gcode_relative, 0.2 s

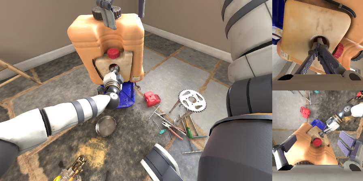R 502 -285 641, 0 0 -100, 0 100 0, 120. L 598 -254 404, 76 -63 -17, 38 21 90, 0. Camera 233 -52 747, 42 -42 -81, -71 -70 0

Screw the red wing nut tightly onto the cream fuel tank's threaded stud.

T2 G91 G1 X-0.7 Y2.7 Z-0.1 A9.9 B-7.7 C-2.7 S0.0
